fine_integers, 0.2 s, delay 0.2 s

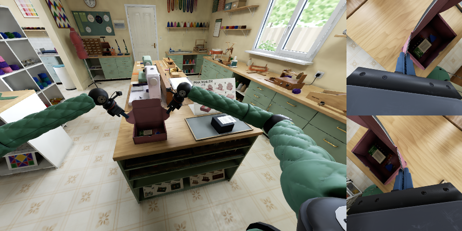R 792 -149 165, 31 39 -87, 79 -61 0, 2. L 809 128 165, 26 -43 -86, -86 -51 0, 2. Base. Head -14 36. Camera 149 -21 620, 78 -20 -60, -24 -97 0
79207,-14923,16538,-25450,-12491,-6863,201,80919,12798,16482,24354,-13951,6647,198,0,0,0,-2450,6297

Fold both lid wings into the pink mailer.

77608,-13202,16358,-28323,-7096,-8020,0,79093,11334,16301,27469,-8687,7871,11,-2,0,2,-2458,6269
